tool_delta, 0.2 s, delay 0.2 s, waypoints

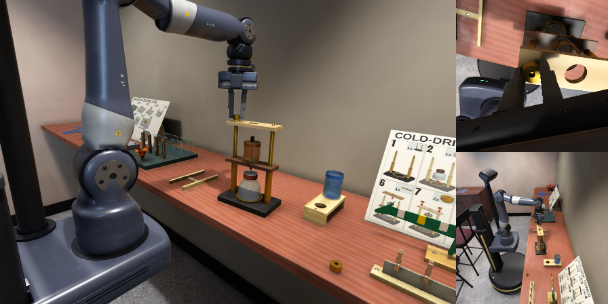R 29 89 746, 0 100 1, 98 0 -18, 22. Base. Camera 360, 1 27 96, 100 -4 0

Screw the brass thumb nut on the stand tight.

R500500500500500558478 B500500500
